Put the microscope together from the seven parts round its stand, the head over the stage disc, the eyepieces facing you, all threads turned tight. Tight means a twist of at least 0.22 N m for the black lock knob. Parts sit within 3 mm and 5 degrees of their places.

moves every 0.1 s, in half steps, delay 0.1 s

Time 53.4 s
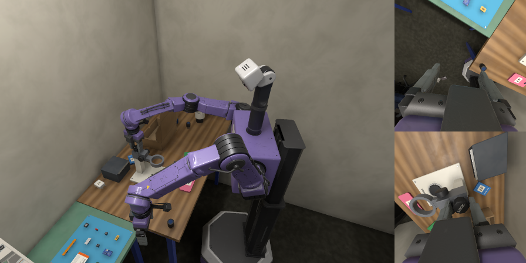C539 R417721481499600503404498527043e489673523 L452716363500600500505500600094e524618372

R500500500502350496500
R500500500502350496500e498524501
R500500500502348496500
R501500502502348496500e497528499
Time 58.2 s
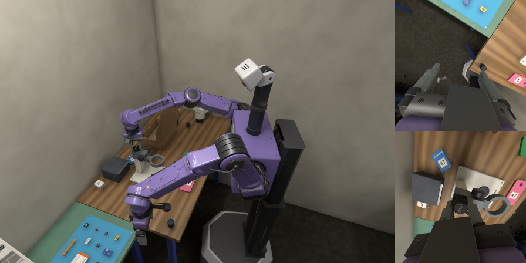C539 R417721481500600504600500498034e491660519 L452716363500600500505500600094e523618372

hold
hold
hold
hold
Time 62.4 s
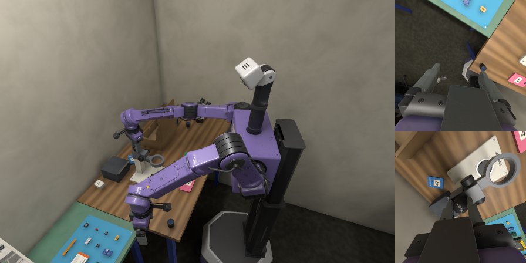C539 R417721481499600503571503429034e488683521 L452716363500600500505500600094e523617372

R500500500498624504500e501488504
R500500500499638506500
R500500500499644506500e502484506
R500500500499646506500
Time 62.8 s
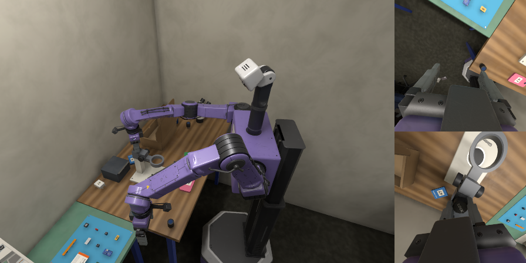C539 R417721481499600503514503401034e488680522 L452716363500600500505500600094e523618372

R500500500499646506500e503484508
R500500500499646506500
R500500500499646506500
R501500502499646506500e499480503
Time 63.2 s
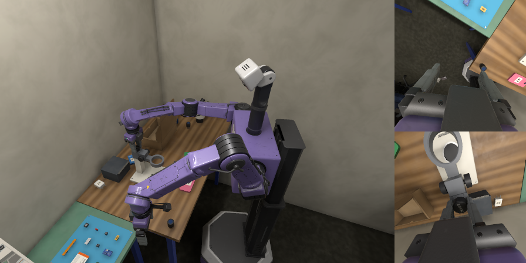C539 R417721480499600503438502421034e488677523 L452716363500600500505500600094e523618372

R501500502499646506500
R499500503499646506500e501486502
R499500503497646507500
R499498503497646507500
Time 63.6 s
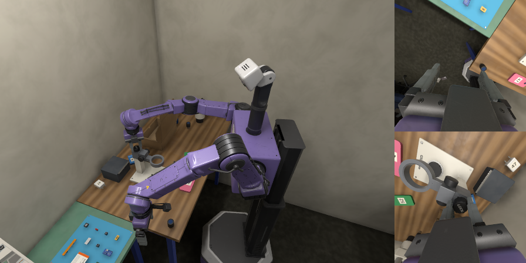C539 R417721480499600504401500490034e488674523 L452716363500600500505500600094e523618372

R501498502497646507500e503476505
R501498502499646506500
R501498502500646507500e504480502
R501498502500646507500
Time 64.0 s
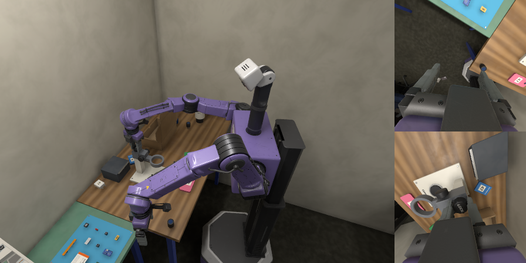C539 R417721480500600503424498565034e489670522 L452716363500600500505500600094e523618372

R501498502500646507500
R501498502500644507500e504476499
R501498502502644506500
R501498502502646506500
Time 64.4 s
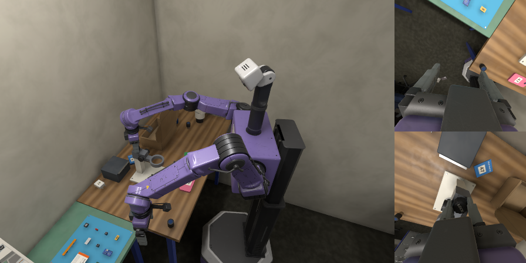C539 R417721480499600502494498600034e490667522 L452716363500600500505500600094e523618372

R503498501501646504500e504478492
R503498501501646504500
R503498501499646506500
R503498501499646506500e504478492
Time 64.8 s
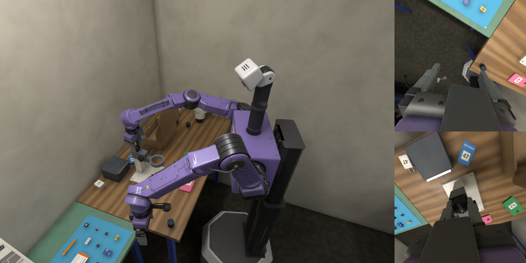C539 R417721481499600503568498573034e490663521 L452716363500600500505500600094e523618372

R503498501499646506500
R501498502499638506500
R500498500499600506500
R500498500501558504500
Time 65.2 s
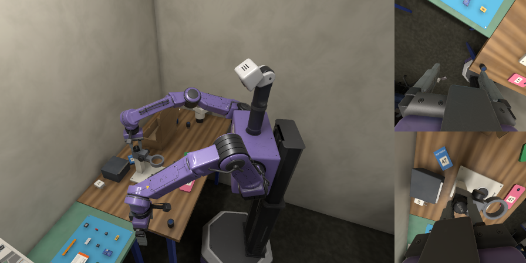C539 R417721481500600503600500504034e491660518 L452716363500600500505500600094e523618372

hold
hold
hold
R500498500499500503500
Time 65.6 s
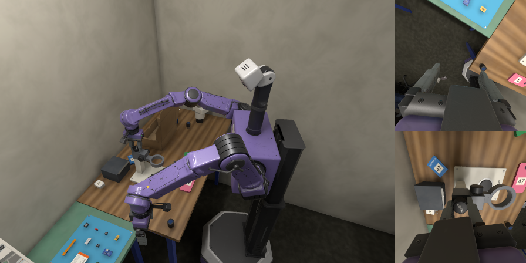C539 R417721481500600504599501487034e491659518 L452716363500600500505500600094e523618372

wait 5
R502496499
hold
hold
hold
R502496499501478502510e499506510
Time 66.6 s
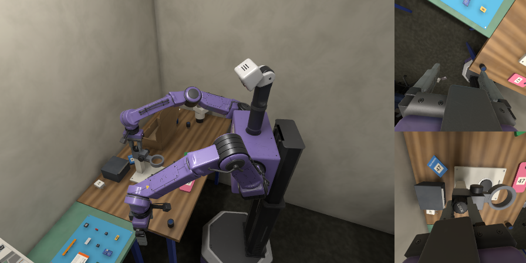C539 R417721481500600504599501487034e491659518 L452716363500600500505500600094e523618372

R502496499500450500500
R501498502501412497500
R498500501501382497500
R498502501502362496500e494522513
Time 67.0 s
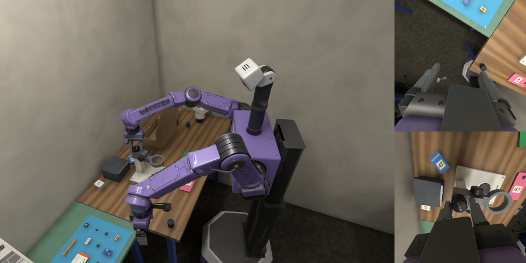C539 R417721480499600504599500517044e491661520 L452716363500600500505500600094e523618372

R500500500502354496500
R502500499501350494500
R501498502501350494500e492530510
R500500500503348493500
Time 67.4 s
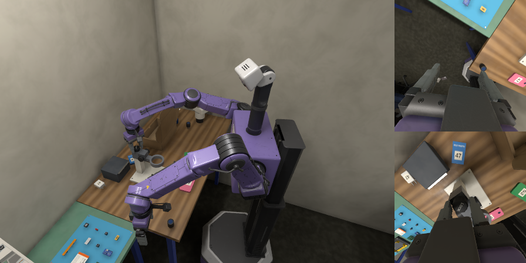C539 R417721480499600503557498582044e490664522 L452716363500600500505500600094e523618372

R498500501504348495500
R500502500502348496500
R500500500501350494500e496526505
R501500502501350494500
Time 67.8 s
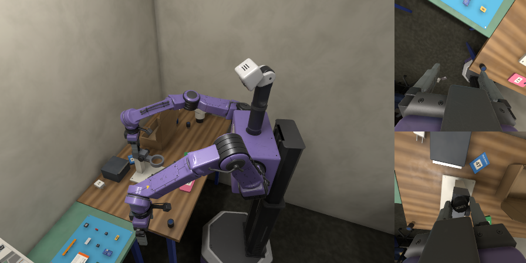C539 R417721480499600503476496597044e489668523 L452716363500600500505500600094e523618372

R501500502503350493500
R499500503504350495500e496528501
R500500500502348496500
R500500500502348496500
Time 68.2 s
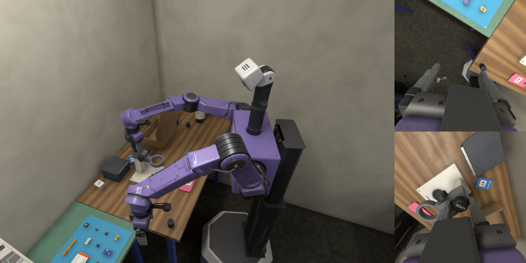C539 R417721481499600504412497548044e489672523 L452716363500600500505500600094e523618372

R500500500502348496500e494524499
R500500500501350494500
R500500500503350493500
R500500500504350495500e501522497
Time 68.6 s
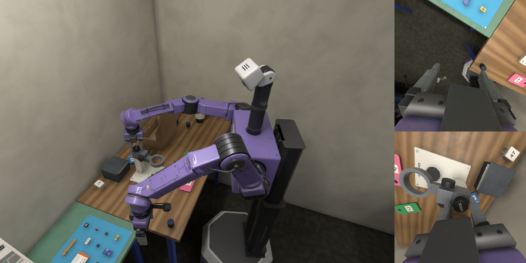C539 R417721481499600503406500467044e488676523 L452716363500600500505500600094e523617372

R500500500502348496500
R500500500502348496500e499526498
R500498500501348494500
R500500500501348494500e498524494
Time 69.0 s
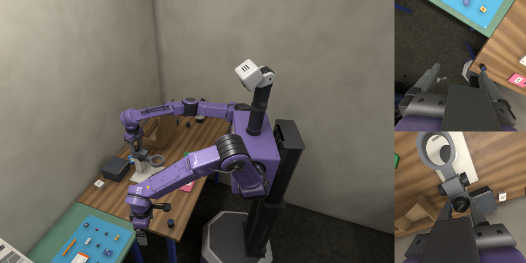C539 R417721481499600503462503408044e488679522 L452716363500600500505500600094e524618372

R500500500501348494500
R500502500502348496500e500524493 Le500500500
R500500500502356496500
R501500502502396496500
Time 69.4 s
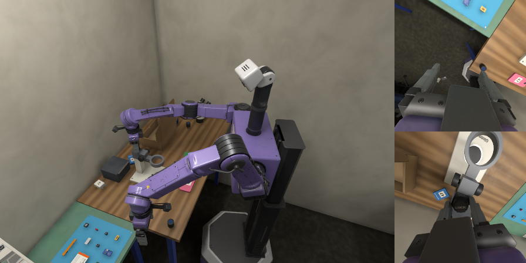C539 R417721481499600503543503410044e488683522 L452716363500600500505500600094e524618372

R501500502502442499500
hold
R500500500500494500485
hold
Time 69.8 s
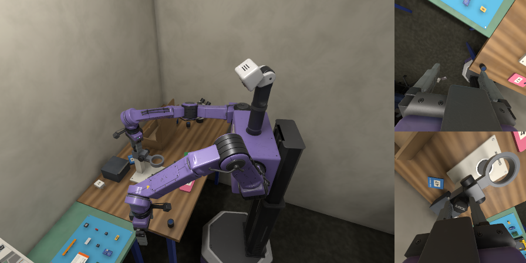C539 R417721481499600503572503430044e488683522 L452716363500600500505500600094e524618372

hold
hold
R500498500500508500493
R500498500498544501500e501498502
R500498500499588503500
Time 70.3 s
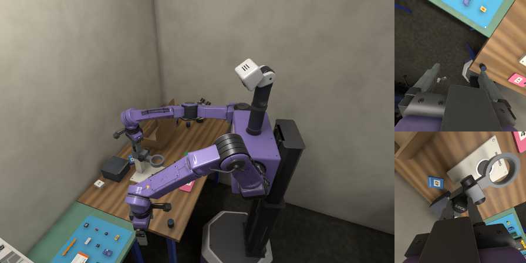C539 R417721481499600503570503429034e488683521 L452716363500600500505500600094e524618372

R500498500498622504500e501488504
R500498500499638506500
R500498500499644506500
R500498500499646506500e502482506
